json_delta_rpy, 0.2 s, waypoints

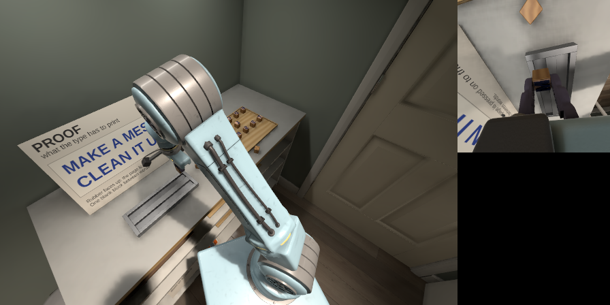R 482 216 88, 0 -1 -100, -86 -50 1, 25. Head -18 49. Camera 14 160 645, 63 -21 -75, -31 -95 0

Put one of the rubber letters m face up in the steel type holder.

{"arm": {"position": {"x": -0.8, "y": 2.2, "z": 0.3}, "rotation": {"roll": 0.7, "pitch": 0.3, "yaw": -0.2}, "grip": 0.00}}
